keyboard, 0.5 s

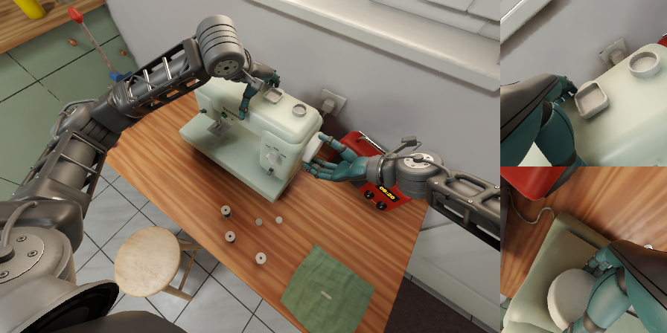R 179 468 295, -79 -1 61, -7 99 -8, 82, tips 15 -3 124, 21 95 125, 4 94 125, -12 96 122. L 24 416 418, 0 100 -1, -61 -1 -79, 96, tips 17 28 114, 21 -124 113, 4 -120 118, -12 -120 114. Camera 687, 0 89 46, 100 0 0

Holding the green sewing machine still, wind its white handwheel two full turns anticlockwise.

R> s1 i11 l9 x18 thumb 1 20 1 index -1 -13 1 middle 0 -6 0 ring 0 -8 1 L> a1
